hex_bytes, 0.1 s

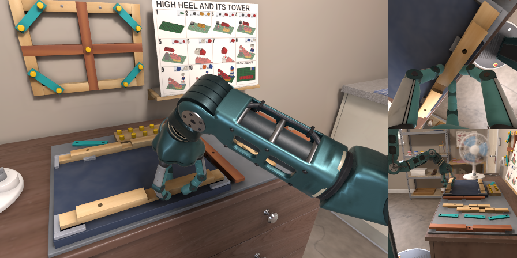R -30 333 403, -9 99 12, 45 15 -88, 32, tips 0 -27 153, 20 11 152, -20 12 153. Base. Camera 386, 1 44 90, 100 -3 0

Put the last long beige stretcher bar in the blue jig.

7F8805804800800800E0E800800800800800800800800800800800800
